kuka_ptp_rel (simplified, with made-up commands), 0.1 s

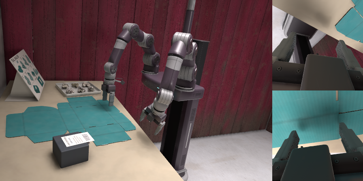R joints -16 35 22 99 0 24 16, 435 -84 47, 1 0 -100, -1 -100 0, 94. L joints 34 36 25 95 27 47 -35, 369 306 58, -8 -46 -89, 39 -83 39, 94. Torso joints 672. Base. Camera 973 1092 551, -51 -80 -30, -86 50 11

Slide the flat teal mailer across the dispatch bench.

R: PTP_REL {A1 -0.11, A2 1.48, A3 -0.92, A4 -2.37, A5 -0.34, A6 1.07, A7 0.94}
L: PTP_REL {A1 -1.11, A2 -1.21, A3 1.66, A4 2.34, A5 5.32, A6 0.21, A7 -0.36}
